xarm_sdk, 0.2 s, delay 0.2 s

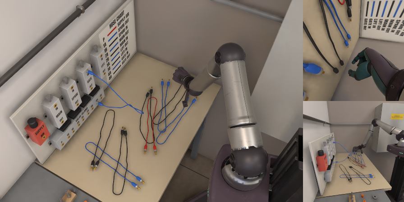R 366 -565 53, -17 -77 -62, 98 -22 0, 11, tips 15 28 124, 15 66 125, 7 43 74, -10 40 66, -21 39 60. Base. Camera 245 507 1280, 16 -57 -80, -96 -27 0
arm.set_servo_cartesian([366.3, -564.9, 52.7, -179.8, 52.0, 77.7])
arm.set_gripper_position(100)
arm.move_thumb(14.5, 28.3, 124.2)
arm.move_index(14.8, 66.2, 125.3)
arm.move_middle(6.7, 43.0, 73.9)
arm.move_ring(-9.6, 40.5, 65.8)
arm.move_little(-20.9, 38.8, 59.9)
base.move(0.0, 0.0, 0.0)

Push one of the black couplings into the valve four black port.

arm.set_servo_cartesian([367.8, -566.5, 46.5, -180.1, 51.9, 77.9])
arm.set_gripper_position(103)
arm.move_thumb(14.1, 28.1, 124.2)
arm.move_index(14.6, 65.9, 125.3)
arm.move_middle(6.7, 43.1, 74.1)
arm.move_ring(-9.7, 40.6, 65.8)
arm.move_little(-20.6, 38.7, 59.9)
base.move(0.2, 0.0, 0.0)
